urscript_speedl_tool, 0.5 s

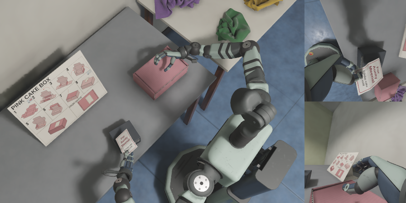R 73 1436 777, -60 44 -67, -75 -59 29, 50, tips 12 8 104, 18 70 105, 4 71 105, -10 71 102. L -89 1449 331, 13 11 99, 0 -99 11, 0, tips 13 -33 104, 18 -43 106, 4 -43 105, -10 -38 102. Base. Camera 1585, 2 93 38, 100 -2 0

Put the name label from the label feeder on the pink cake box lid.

speedl(in_tool([0.001, 0.000, 0.000, 0.00, 0.00, 0.00]), a=5) # right
rq_move(98) # right
set_thumb([0.000, 0.000, 0.000]) # right
set_index([0.000, 0.000, 0.000]) # right
set_middle([0.000, 0.000, 0.000]) # right
set_ring([0.000, 0.000, 0.000]) # right
speedl(in_tool([-0.002, 0.054, -0.087, 0.00, 0.00, 0.00]), a=5) # left
rq_move(255) # left
set_thumb([0.002, 0.000, 0.000]) # left
set_index([0.000, 0.000, 0.000]) # left
set_middle([0.000, 0.000, 0.002]) # left
set_ring([0.000, 0.000, 0.000]) # left
set_base([0.000, 0.000, 0.000])
